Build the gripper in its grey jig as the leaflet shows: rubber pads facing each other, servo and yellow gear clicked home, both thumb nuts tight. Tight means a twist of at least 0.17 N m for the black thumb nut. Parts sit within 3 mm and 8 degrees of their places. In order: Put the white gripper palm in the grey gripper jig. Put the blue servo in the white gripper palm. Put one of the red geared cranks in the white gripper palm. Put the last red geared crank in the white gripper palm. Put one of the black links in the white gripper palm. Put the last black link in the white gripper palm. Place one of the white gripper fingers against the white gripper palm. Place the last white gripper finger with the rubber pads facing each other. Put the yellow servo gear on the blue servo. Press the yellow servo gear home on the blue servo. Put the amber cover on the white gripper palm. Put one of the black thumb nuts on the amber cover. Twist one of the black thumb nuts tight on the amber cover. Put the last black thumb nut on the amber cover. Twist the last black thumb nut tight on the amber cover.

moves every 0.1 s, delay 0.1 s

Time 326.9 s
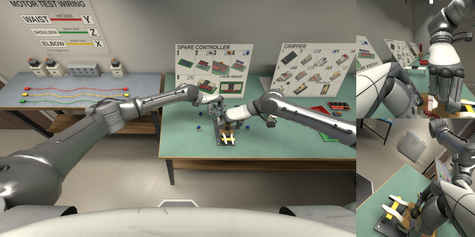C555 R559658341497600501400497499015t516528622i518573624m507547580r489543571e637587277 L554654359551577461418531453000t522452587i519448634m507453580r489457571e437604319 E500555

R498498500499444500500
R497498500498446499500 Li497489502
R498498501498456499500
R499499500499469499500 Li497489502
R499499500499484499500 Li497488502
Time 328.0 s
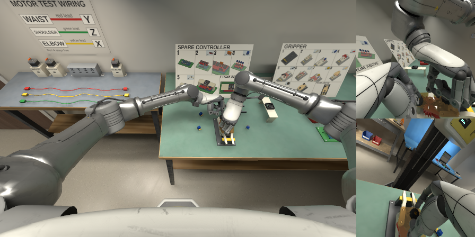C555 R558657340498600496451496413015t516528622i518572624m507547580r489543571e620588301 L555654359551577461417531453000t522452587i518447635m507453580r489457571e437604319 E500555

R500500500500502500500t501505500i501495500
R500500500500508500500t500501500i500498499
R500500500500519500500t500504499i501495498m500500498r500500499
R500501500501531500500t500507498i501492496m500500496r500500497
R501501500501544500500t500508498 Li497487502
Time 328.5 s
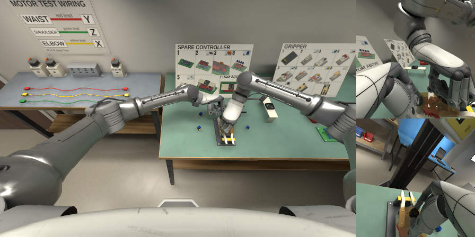C555 R558657340498600496435496424010t516531622i518568624m507547579r489543570e625589295 L555654358551577461417531453000t522452587i518447635m507453580r489457571e438604319 E500555

R502500499500552500500t501508498i501492497m500500497r500500497
R502500499500553501500t501509498i501493498m500500497r500500497e531496457
R501500499501550501500t501508498m500500497r500500497 Li497486502
R501500499501547501500t500508498m500500497r500501497
R501500499502544501500t500508498m500500497r500501497
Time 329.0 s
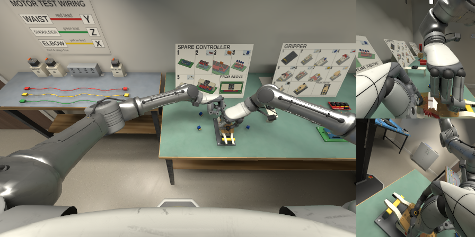C555 R558657341497600499400497495009t517532622i518567623m507547574r489543566e636587279 L554653359551577461417531453000t522452587i518447635m507453580r489457571e437604319 E500555

R500500499502543501500e507519461
R500500498501543501500t500508498m500500497r500501497
R499501498501543501500e487550458
R499501498502544500500
R499501498502548499500t500507498m500501498r500501499 Li497487502
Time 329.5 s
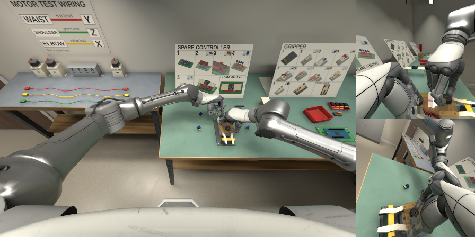C555 R559658341497600501425497566009t517532622i518568624m507547570r489545562e638599260 L554654359551577461417531453000t522452587i518446635m507453580r489457571e437605319 E500555

R499501499501551499500
R499501499501554499500
R499501499501556498500
R498500499500556498500
R498500499500551498500
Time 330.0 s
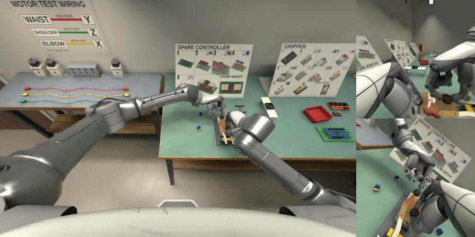C555 R559658341499600504517496598009t517532622i518568624m507548568r489546561e604637248 L554654359551577461417531453000t522452587i518446635m507453580r489457571e437605320 E500555

R498500499500541498500e445523516
R498500499500529498500
R499500499500514498500
hold
hold
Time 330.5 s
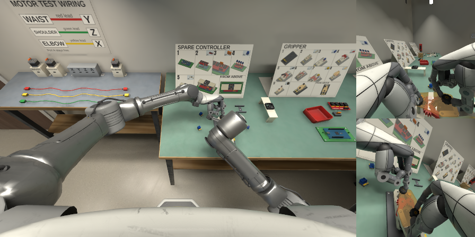C555 R559658340502600504564495576009t517533622i518568624m507548568r489546561e588643252 L555654359551577461417531453000t522452587i518446635m507453580r489457571e438605319 E500555

Rt500506498i501493497m500501500
R499499500499497500500t500502499i500497499
R499499500499487500500t500499500i500501500m500499500
R500499500500474500500m500499500
R501499501500460500500t500499500e555478488
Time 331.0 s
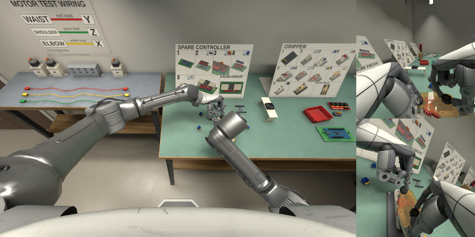C555 R559657340503600503554496584011t517532622i518570624m507548568r489546561e595641251 L555654359551577461417531453000t523452587i518446635m507453580r489457571e438605319 E500555

R501500501500451500500t500499500i500500499
R501500500500446501500t500498500i500502500e572454494
R501499500500445502500t500496500i500503500
R501498500500447502500t500497500
R500498500500451502500t500499500i500502500m500499505r500499504
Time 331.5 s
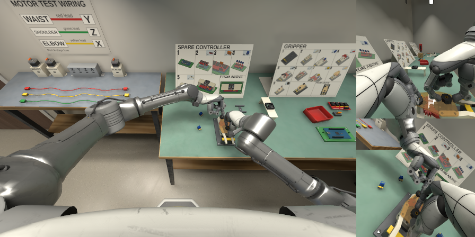C555 R559657341501600504468496595015t516528622i518572624m507548568r489546561e628617251 L554654359551577461417531453000t523452587i518446635m507453580r489457571e437604320 E500555

R500499501500454502500m500499507r500499506
R501499502499456502500m500500509r500499506
R501498502499457502500m500500507r500499506
R502498502499458501500m500500505r500499505e506455542
R501498501499458501500
